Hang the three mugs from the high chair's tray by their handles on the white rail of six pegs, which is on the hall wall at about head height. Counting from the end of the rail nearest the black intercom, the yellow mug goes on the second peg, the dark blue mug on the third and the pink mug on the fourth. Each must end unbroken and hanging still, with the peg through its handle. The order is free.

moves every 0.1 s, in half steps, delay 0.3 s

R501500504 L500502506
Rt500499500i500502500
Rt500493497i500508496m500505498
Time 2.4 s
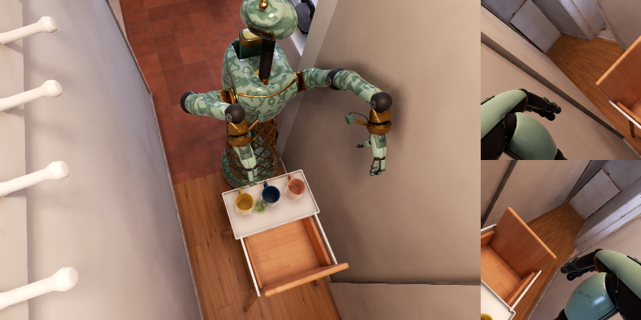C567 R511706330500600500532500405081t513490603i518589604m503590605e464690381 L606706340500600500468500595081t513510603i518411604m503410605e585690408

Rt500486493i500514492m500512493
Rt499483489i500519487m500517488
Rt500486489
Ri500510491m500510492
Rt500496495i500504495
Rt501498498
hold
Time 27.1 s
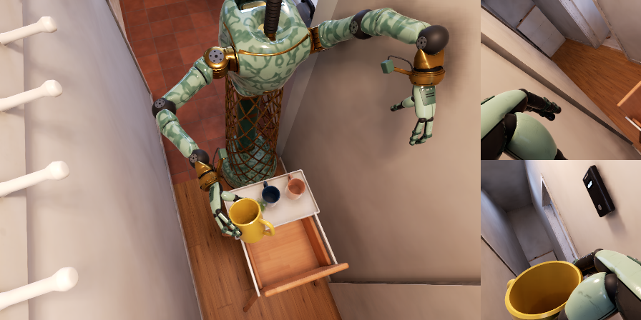C567 R508677286589520459464474410075t512494605i517586605m503579606e446684370 L606651340500600501468500595081t513510603i518411604m503410605e585635408

R467424499487528480500e519490485
R467426505487528480500e516482486
R466424509485528479500e519482485
R466426511483526481500
R465428515483526481500e521482485
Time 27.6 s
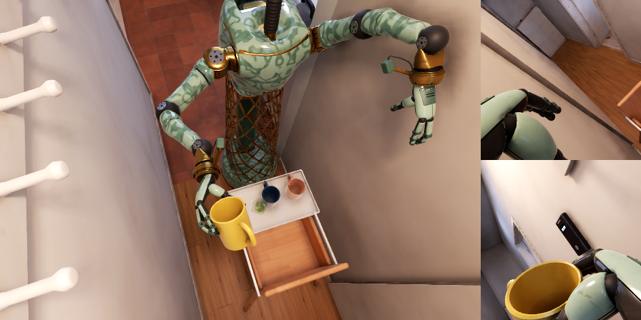C567 R497654281574497432434475429075t512494605i517586605m503579606e449683367 L606651340500600500468500595081t513510603i518411604m503410605e585634408

R464430519483526481500
R464430523483526481500
R465430528483526481500
R467432530482526482500
R465436530482524482500e521474491
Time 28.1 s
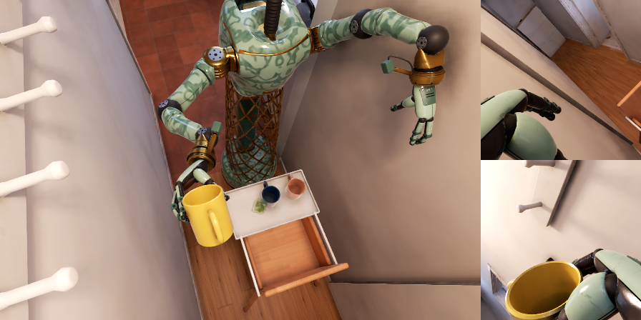C567 R486634282551474418414481452075t512494605i517586605m503579606e452678365 L606651340500600500468500595081t513510603i518411604m503410605e585634409

R463438527482520484500
R461438520485516487500
R459444513490512491500
R461454506493508496500
R465462498
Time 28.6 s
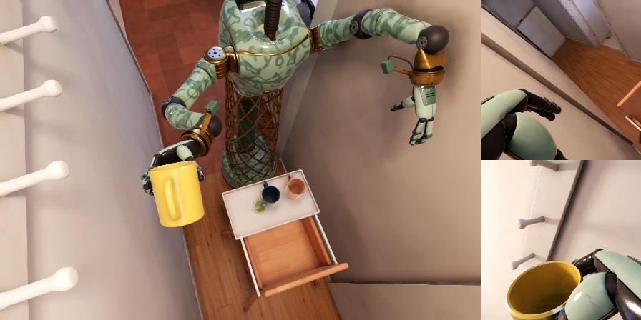C567 R475615289526454415403491476075t512494605i517586605m503579606e457672363 L606651340500600501468500595081t513510603i518411604m503410605e585635408

R476472497
R487484503
R495492505
hold
Rt505541500i500482503
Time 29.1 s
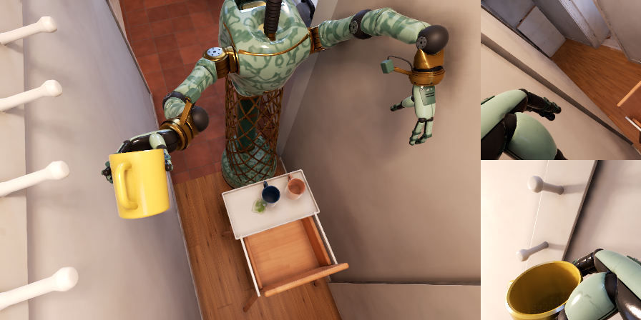C567 R464603288518449416402494482075t512494605i517586605m503579606e459665363 L606651340500600500468500595081t513510603i518411604m503410605e585635408

hold
R502498507
hold
R498492508499500498500
R493484509
R486472513496500499500
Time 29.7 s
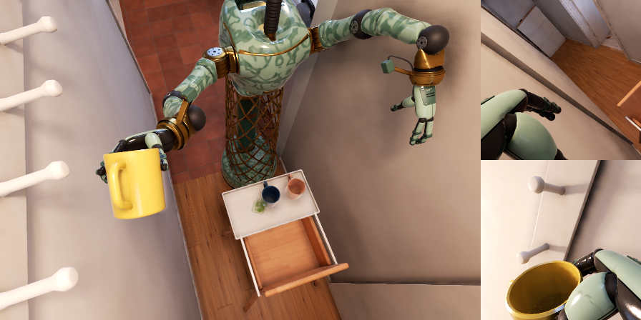C567 R463602288518449416402494482075t513494605i517586605m503579606e459665363 L606651340500600501468500595081t513510603i518411604m503410605e586635408

R477460514494502498500
R473458513495502496500
R476462512
R480474511497500497500
R488486507
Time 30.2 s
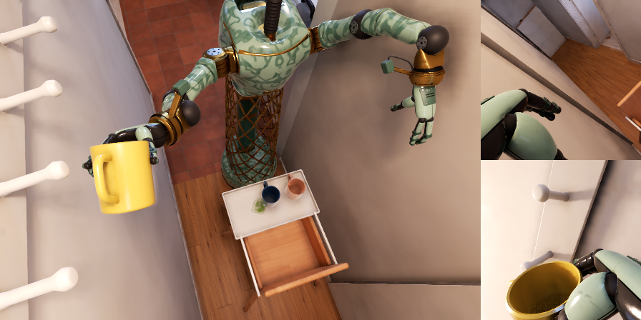C567 R459597289517447417402495483075t513494605i517586605m503579606e460661363 L606651340500600501468500595081t513510603i518411604m503410605e586635408

R495494505
R498498506
hold
Ri499483503
hold
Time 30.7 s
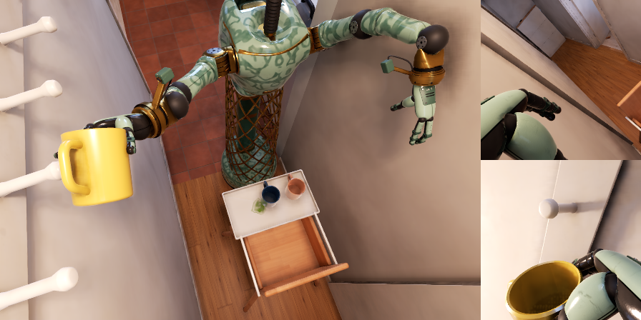C567 R454591289516445418401497483075t513494605i517586605m503579606e462657364 L606651340500600500468500595081t513510603i518411604m503410605e586635408

hold
hold
R504500509
hold
R504500509
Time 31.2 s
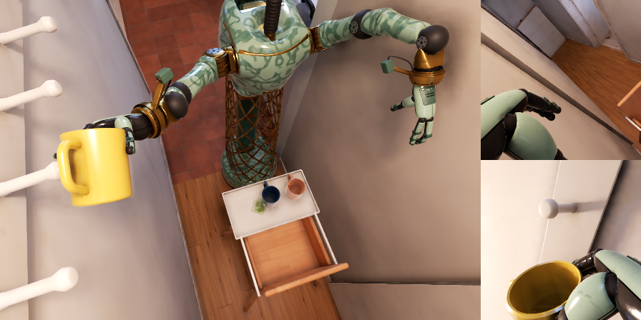C567 R454590289516445418401497483075t513494605i516586605m503579606e462657364 L606651340500600500468500595081t513510603i518411604m503410605e586635408

hold
hold
hold
R498500506
R493500502
R491500502
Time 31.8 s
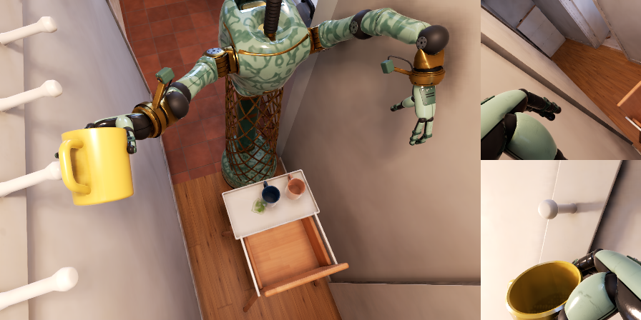C567 R454591290516445418401497483075t513494605i516586605m503579606e462657364 L606651340500600501468500595081t513510603i518411604m503410605e586635408

R493500504
R493500504
R493500504
R492502506
R492500506
